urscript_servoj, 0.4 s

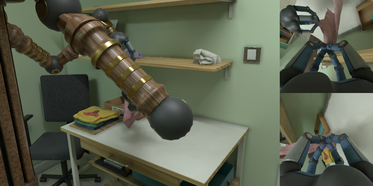R joints 88 55 -131 131 -5 -40 -90, 592 -147 211, 78 39 -48, -62 38 -69, 6, tips 0 -13 174, 9 -1 172, -2 12 172, -11 1 172. L joints 26 52 -62 123 54 -102 -16, 615 -58 419, 29 -41 -86, 3 91 -42, 2, tips 0 11 175, 10 1 174, -2 -10 175, -11 0 175. Torso joints 451. Base. Camera -358 -874 617, 76 59 -28, 61 -79 -4
servoj([1.5406, 0.9562, -2.2822, 2.2947, -0.0953, -0.7017, -1.5769]) # right
rq_move(248) # right
set_thumb([0.000, -0.013, 0.174]) # right
set_index([0.009, -0.001, 0.172]) # right
set_middle([-0.002, 0.012, 0.172]) # right
set_ring([-0.011, 0.001, 0.172]) # right
servoj([0.4580, 0.9096, -1.0777, 2.1481, 0.9441, -1.7766, -0.2712]) # left
rq_move(253) # left
set_thumb([0.000, 0.011, 0.175]) # left
set_index([0.010, 0.001, 0.174]) # left
set_middle([-0.002, -0.010, 0.175]) # left
set_ring([-0.011, 0.000, 0.175]) # left
set_torso([0.451])
set_base([0.000, 0.000, 0.0000])

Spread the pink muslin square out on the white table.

servoj([1.4787, 1.0654, -2.2367, 2.3310, 0.0071, -0.7438, -1.5923]) # right
rq_move(255) # right
set_thumb([0.000, 0.000, 0.166]) # right
set_index([-0.010, 0.000, 0.159]) # right
set_middle([0.000, -0.008, 0.159]) # right
set_ring([0.009, 0.000, 0.158]) # right
servoj([0.4852, 0.9483, -1.1088, 2.1492, 0.9949, -1.7668, -0.4765]) # left
rq_move(255) # left
set_thumb([0.000, -0.004, 0.164]) # left
set_index([-0.014, 0.000, 0.157]) # left
set_middle([0.000, 0.016, 0.156]) # left
set_ring([0.014, 0.000, 0.157]) # left
